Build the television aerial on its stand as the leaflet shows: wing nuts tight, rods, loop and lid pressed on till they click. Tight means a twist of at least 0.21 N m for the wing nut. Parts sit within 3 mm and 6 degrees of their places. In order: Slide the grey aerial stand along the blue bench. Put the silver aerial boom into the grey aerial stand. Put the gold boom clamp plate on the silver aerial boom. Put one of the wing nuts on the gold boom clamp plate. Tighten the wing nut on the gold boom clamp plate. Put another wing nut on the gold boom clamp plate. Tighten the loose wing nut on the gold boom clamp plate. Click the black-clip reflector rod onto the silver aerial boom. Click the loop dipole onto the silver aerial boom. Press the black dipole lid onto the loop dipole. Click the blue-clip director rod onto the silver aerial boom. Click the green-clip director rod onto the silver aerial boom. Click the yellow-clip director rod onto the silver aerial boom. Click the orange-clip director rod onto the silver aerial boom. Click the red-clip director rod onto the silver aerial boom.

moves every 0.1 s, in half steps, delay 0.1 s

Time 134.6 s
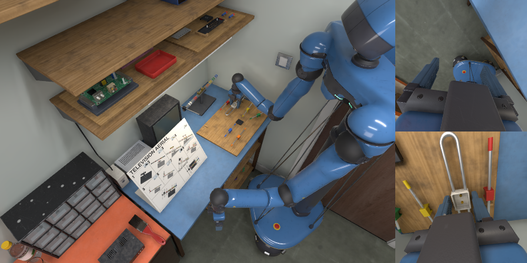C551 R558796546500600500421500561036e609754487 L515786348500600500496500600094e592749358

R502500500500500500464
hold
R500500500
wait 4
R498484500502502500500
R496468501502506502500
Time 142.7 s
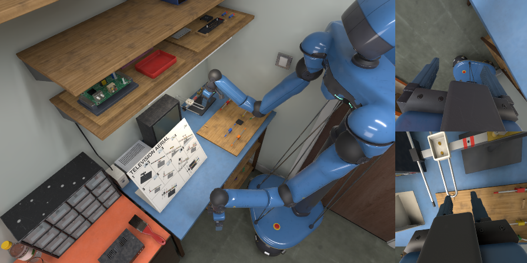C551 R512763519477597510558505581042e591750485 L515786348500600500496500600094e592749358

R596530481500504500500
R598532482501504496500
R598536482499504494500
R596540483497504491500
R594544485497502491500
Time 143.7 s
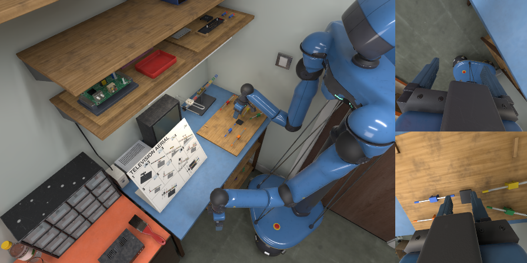C551 R559784510488599507562502578042e630756466 L516786347500600500496500600094e592749358

R515528496492502487500
R509518497494500489500
R505512497495500491500
R502506498497500495500
hold
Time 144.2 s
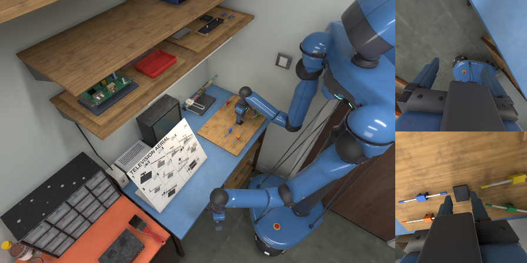C551 R562790509497600502563500578042e628756467 L515786348500600500496500600094e592749358

hold
R500512500498500498500
R500524500499500496500
R500528500
R500522500
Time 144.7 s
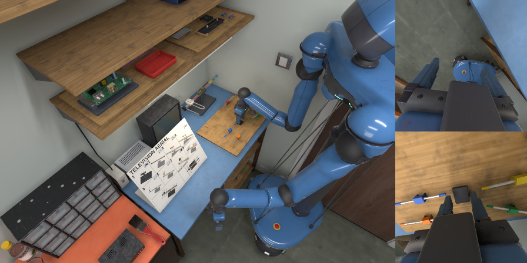C551 R562793509500600500563500578042e628756468 L515786348500600500496500600094e592749358

R500512500
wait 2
R500500500500500500460
R500500500500500500460
R500500500500500500460
hold
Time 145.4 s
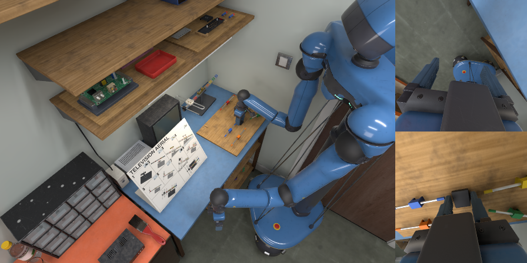C551 R562797509500600500563500578042e628756467 L515786348500600500496500600094e592749358

R502498500500500500464
hold
R500500500
hold
hold
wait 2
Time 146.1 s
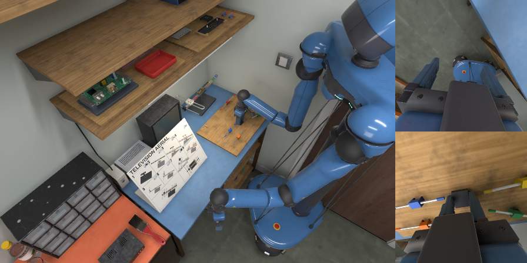C551 R562797509500600500563500578035e628756467 L515786348500600500496500600094e592749358

hold
R500482500500500502500
R496462501503500507500
R483438507510498514500
R469424513513498520500
R447430524511498518500
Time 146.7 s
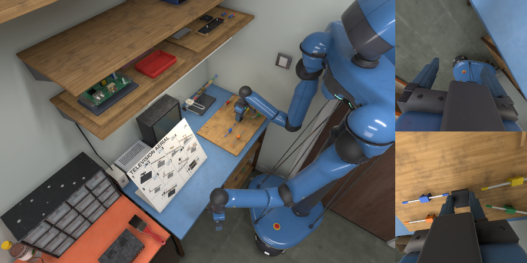C551 R560786510492600505562501578035e628756467 L515786348500600500496500600094e592749358

R427448535508498513500
R414460543505498509500
R409466548503496507500
R407466547503496507500
R409466548503498505500
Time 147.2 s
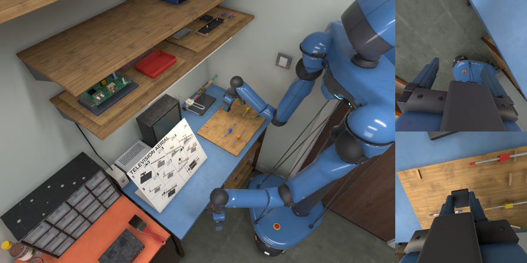C551 R538773521482598510560502580035e611755478 L515786348500600500496500600094e592749358

R410466544502498502500
R408466540500498500500
R405466535499496496500
R404466531497496495500
R401466520497498495500
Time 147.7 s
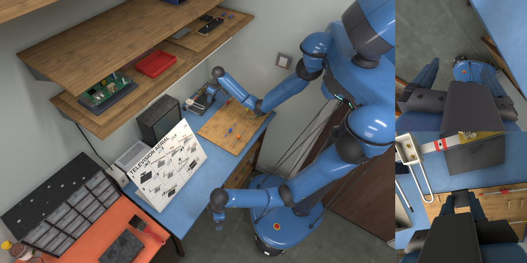C551 R512764532483598510558502582035e586746491 L515786348500600500496500600094e592749358

R403468510495498493500
R409472499495496493500
R416480490495498491500
R434490485494498489500
R450500484494498489500
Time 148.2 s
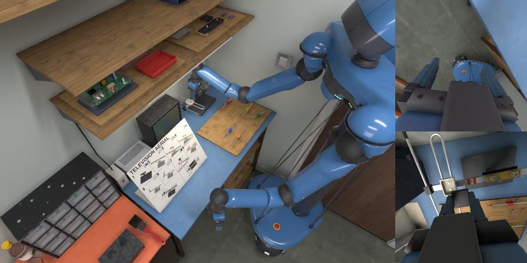C551 R486757533492600504556501583035e559724499 L515786348500600500496500600094e592749358

R468508487496500489500
R481510491495500491500
R493510495497498495500
R498508498498500498500
hold
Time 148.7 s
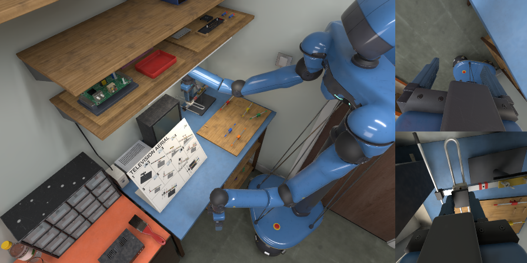C551 R481760531499600500556500583035e553717500 L515786348500600500496500600094e592749358

hold
hold
R502506500
R502514500500498500500
R502516500
R500514502
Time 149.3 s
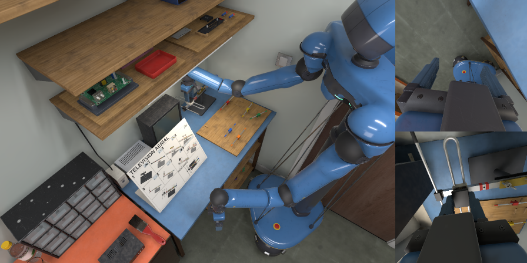C551 R481762530500600500555500583035e554717500 L515786348500600500496500600094e592749358

R500514502
R500512500
R502514500
R502520500
R502524500
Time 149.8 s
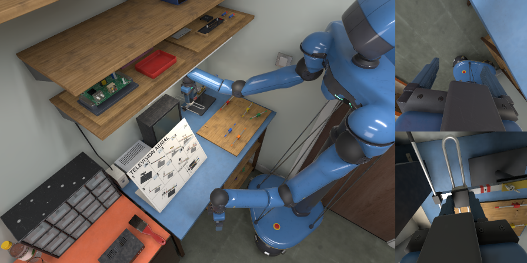C551 R481764531499600500555500583035e554717500 L516786347500600500496500600094e592749358

R502530500
hold
R502528500498500498500
hold
hold
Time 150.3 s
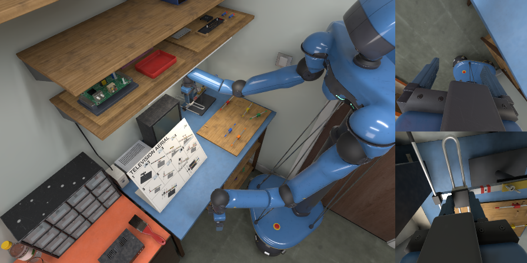C551 R481764531499600501555500583035e553717500 L516786347500600500496500600094e592749358

R502520500
R502512500
R502504500
R502496500
hold
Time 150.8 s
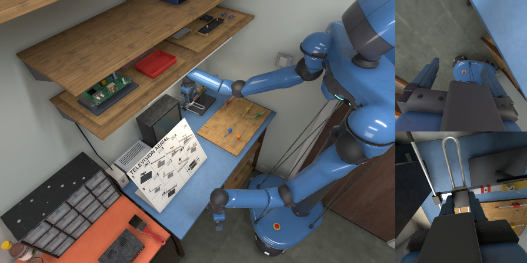C551 R481764531500600500555500583035e554717500 L515786347500600500496500600094e592749358

R502494500
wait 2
R502498500
R502500500498500500513
R502502500
hold
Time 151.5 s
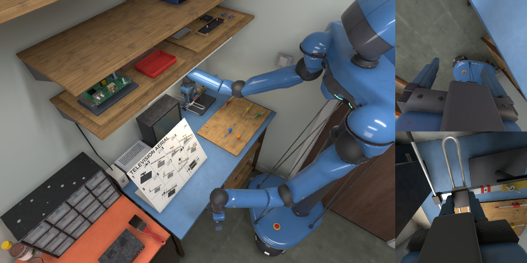C551 R481764531500600500555500583035e554717500 L515786347500600500496500600094e592749358

hold
hold
R500500500500500500500
R500498498
hold
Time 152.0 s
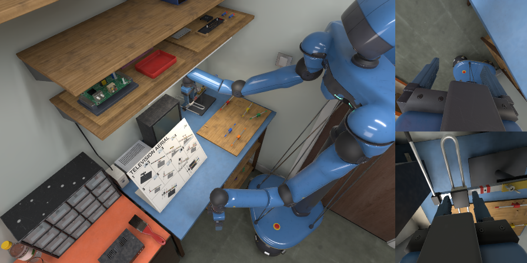C551 R481765531500600500555500583048e554717500 L515786348500600500496500600094e592749358

hold
hold
hold
R502484500502498502500
R506470499501494504500
